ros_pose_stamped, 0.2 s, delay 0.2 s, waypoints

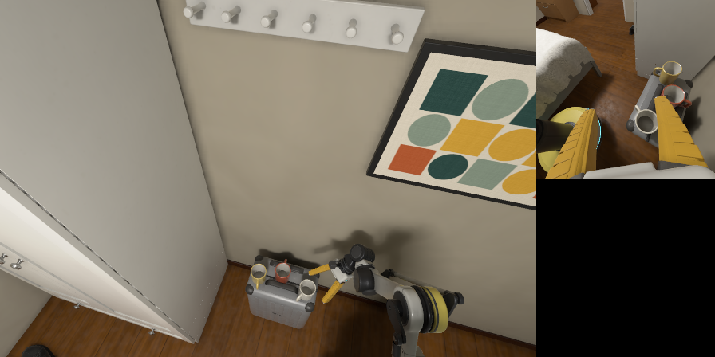R 497 -99 793, 9 64 -77, 99 -14 0, 100. Camera 271 281 2002, 55 -32 -77, -49 -87 1
pose: {position: {x: 0.4970, y: -0.0990, z: 0.7926}, orientation: {x: -0.709, y: -0.617, z: -0.258, w: 0.224}}
gripper: {position: 0.1000}

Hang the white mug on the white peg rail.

pose: {position: {x: 0.5014, y: -0.1012, z: 0.7776}, orientation: {x: -0.709, y: -0.618, z: -0.257, w: 0.224}}
